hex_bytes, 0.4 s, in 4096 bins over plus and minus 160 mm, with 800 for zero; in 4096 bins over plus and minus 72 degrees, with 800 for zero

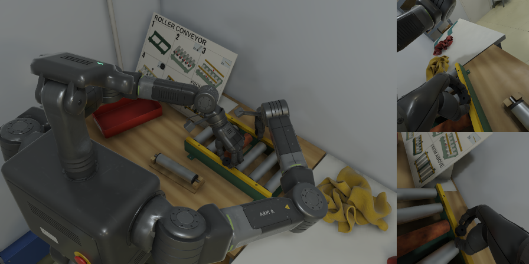R 222 945 886, 0 100 0, 8 0 100, 31, tips 16 25 124, 24 72 125, 6 69 124, -9 40 59, -21 40 53. L 103 945 759, 0 100 0, -77 -1 64, 19, tips 13 -30 124, 24 -65 126, 6 -63 125, -9 -40 59, -21 -39 53. Base. Camera 1026, 1 73 68, 100 -1 0

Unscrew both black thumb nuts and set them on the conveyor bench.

80380A8017FF802BB2B1F7F981C8008067DA8008017EA80E7FB8018347FD7FA83B81C8038068017FD45DF2F7FD86283580A7CF8127FC7D18127FA7FA7F37FE7F97F3800800800
